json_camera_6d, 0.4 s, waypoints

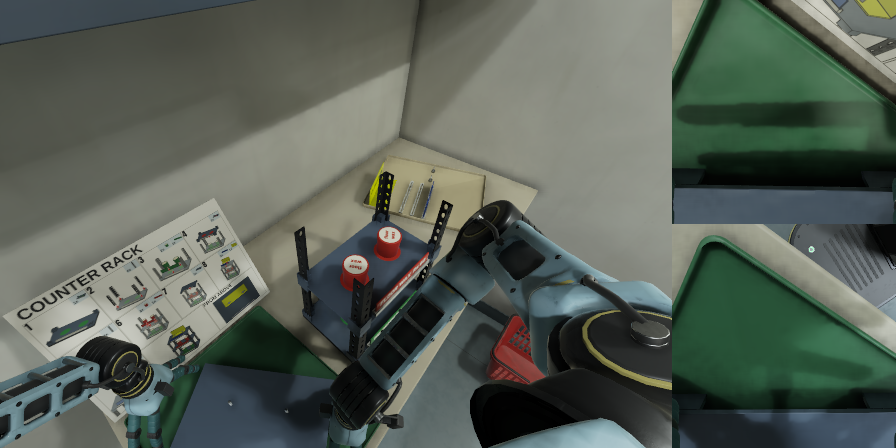R 14 407 614, -9 71 70, -11 69 -71, 112, tips 19 -92 115, 19 95 112, -19 79 125, -19 -76 127. L -342 377 645, 9 72 68, 11 -69 71, 112, tips 19 92 115, 19 -92 115, -19 -77 126, -19 77 126. Base. Head -32 44. Camera 1611, 0 -72 -70
{"right": {"position": [0.014, 0.407, 0.614], "rotation": [0.990, 0.143, -0.021, -0.115, 0.690, -0.714], "gripper": 0.112, "thumb": [0.019, -0.092, 0.115], "index": [0.019, 0.095, 0.112], "middle": [-0.019, 0.079, 0.125], "ring": [-0.019, -0.076, 0.127]}, "left": {"position": [-0.342, 0.377, 0.645], "rotation": [-0.990, -0.016, 0.143, 0.114, -0.690, 0.715], "gripper": 0.112, "thumb": [0.019, 0.092, 0.115], "index": [0.019, -0.092, 0.115], "middle": [-0.019, -0.077, 0.126], "ring": [-0.019, 0.077, 0.126]}, "base": [0.000, 0.000, 0.000], "head": [-0.557, 0.770]}

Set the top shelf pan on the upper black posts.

{"right": {"position": [0.014, 0.418, 0.625], "rotation": [0.989, 0.144, -0.020, -0.115, 0.691, -0.714], "gripper": 0.112, "thumb": [0.019, -0.092, 0.115], "index": [0.019, 0.095, 0.112], "middle": [-0.019, 0.079, 0.125], "ring": [-0.019, -0.076, 0.127]}, "left": {"position": [-0.340, 0.389, 0.655], "rotation": [-0.990, -0.018, 0.141, 0.114, -0.693, 0.712], "gripper": 0.112, "thumb": [0.019, 0.091, 0.116], "index": [0.019, -0.092, 0.115], "middle": [-0.019, -0.077, 0.126], "ring": [-0.019, 0.077, 0.126]}, "base": [0.000, 0.000, 0.000], "head": [-0.557, 0.770]}
